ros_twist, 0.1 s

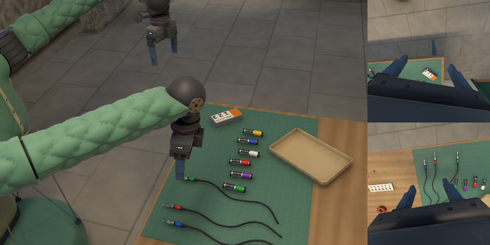R 856 -260 225, -9 0 -100, 0 100 0, 68. L 692 264 232, 4 -5 -100, 44 90 -3, 102. Camera 1029 -951 920, -18 76 -62, 98 18 -6

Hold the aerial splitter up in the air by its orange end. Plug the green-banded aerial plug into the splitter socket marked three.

right_twist: {linear: {x: 0.008, y: 0.147, z: -0.122}, angular: {x: 0.00, y: 0.15, z: -0.01}}
right_gripper: {position: 0.059}
left_twist: {linear: {x: 0.098, y: -0.011, z: -0.049}, angular: {x: -0.04, y: -0.08, z: -0.72}}
left_gripper: {position: 0.099}
